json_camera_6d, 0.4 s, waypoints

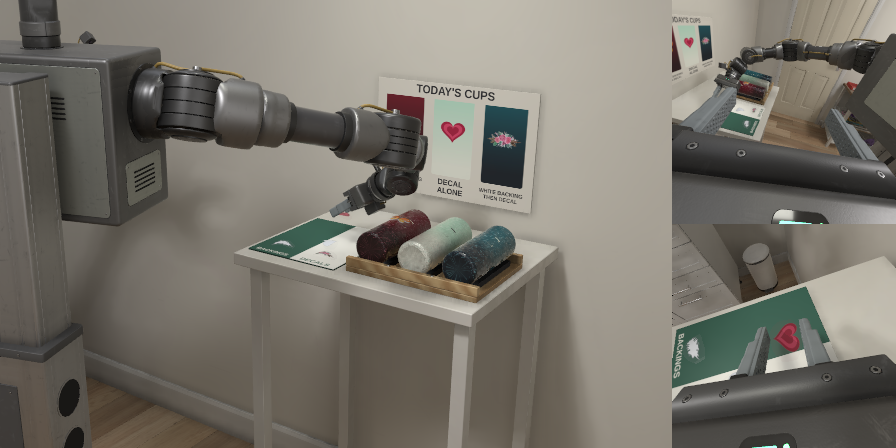R 14 -34 2003, -64 36 68, 65 -23 73, 37. L -458 -307 1878, 88 22 -42, -47 25 -85, 110. Base. Camera 640, 1 -95 -31
{"right": {"position": [0.014, -0.034, 2.003], "rotation": [-0.419, -0.904, 0.088, 0.649, -0.230, 0.726], "gripper": 0.037}, "left": {"position": [-0.458, -0.307, 1.878], "rotation": [0.082, -0.943, -0.322, -0.468, 0.249, -0.848], "gripper": 0.110}, "base": [0.000, 0.000, 0.000]}

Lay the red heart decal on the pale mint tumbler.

{"right": {"position": [0.109, -0.061, 1.887], "rotation": [-0.436, -0.898, 0.064, 0.609, -0.242, 0.755], "gripper": 0.035}, "left": {"position": [-0.458, -0.307, 1.877], "rotation": [0.082, -0.943, -0.323, -0.467, 0.249, -0.848], "gripper": 0.110}, "base": [0.000, 0.000, 0.000]}
